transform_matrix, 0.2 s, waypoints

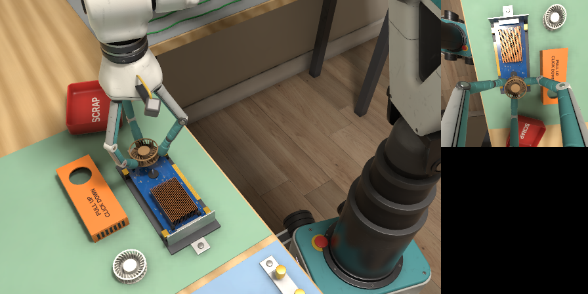R 477 -81 62, 0 0 -100, 95 -30 0, 41, tips 0 -25 198, 24 15 199, -24 14 199. Camera 488 400 630, -18 -61 -77, -96 27 0
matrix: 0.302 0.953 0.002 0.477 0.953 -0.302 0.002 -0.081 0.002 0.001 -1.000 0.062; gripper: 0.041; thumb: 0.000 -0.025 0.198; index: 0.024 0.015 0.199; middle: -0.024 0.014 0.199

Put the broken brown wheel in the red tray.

matrix: 0.486 0.874 0.001 0.492 0.874 -0.486 0.003 -0.122 0.003 0.000 -1.000 0.063; gripper: 0.027; thumb: 0.000 -0.006 0.192; index: -0.004 -0.002 0.189; middle: 0.005 0.000 0.189
